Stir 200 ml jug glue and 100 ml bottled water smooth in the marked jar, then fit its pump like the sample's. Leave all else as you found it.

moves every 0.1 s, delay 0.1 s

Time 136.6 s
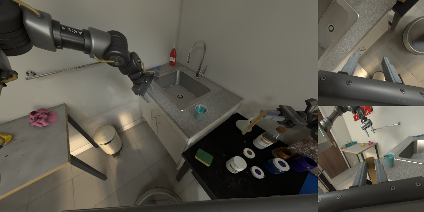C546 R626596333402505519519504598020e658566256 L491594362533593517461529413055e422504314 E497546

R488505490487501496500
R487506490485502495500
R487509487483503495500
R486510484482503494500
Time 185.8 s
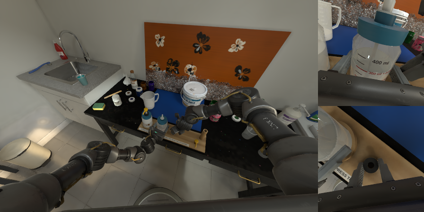C546 R531679359483594531587500549035e589572329 L510670370548514587587500452079e431621295 E497546

R500478500
R500482500
R500490500
hold
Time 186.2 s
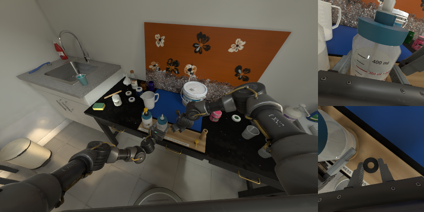C546 R531671359483594531587500549035e591567329 L510670370548514587587500452079e431621295 E497546

hold
R496487501
R492473502
R488457504
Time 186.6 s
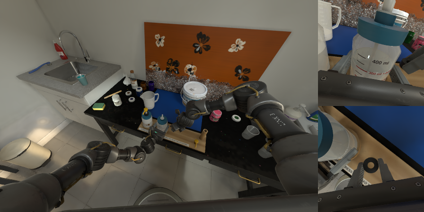C546 R530668359483594531587500549035e591566330 L510670370548514587587500452079e430621295 E497546

R485449503
R483442505
R482443505
R478444506
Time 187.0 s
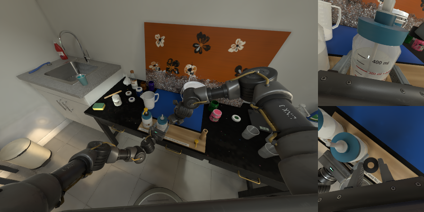C546 R525647361483594531587500549035e589552332 L510670370548514587587500452079e431621295 E497546

R474450507500500500500
R464466510e466476504
R460486512e459491505
R471505508e469504504
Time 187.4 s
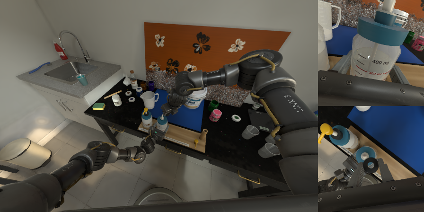C546 R512630364483594531587500549035e581539333 L510670370548514587588500452079e431621295 E497546

R487515504
R500520500
R502521500
R501522500
